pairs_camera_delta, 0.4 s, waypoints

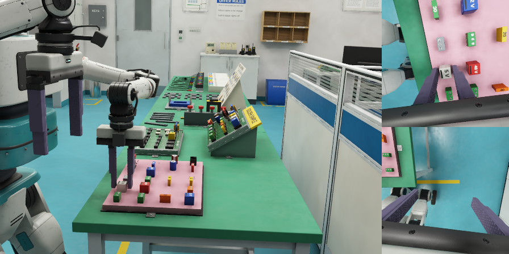R -256 22 802, -3 97 24, -19 23 -95, 128. L -196 161 1168, -3 97 24, 100 4 -3, 35. Base. Camera 1280, 3 -97 -24

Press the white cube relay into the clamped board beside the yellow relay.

L: position x=+0 y=+0 z=+0 rotation rx=-0.1 ry=+0.0 rz=+0.0 grip=-35 | base forward=+0 left=+0 turn_left=+0.0
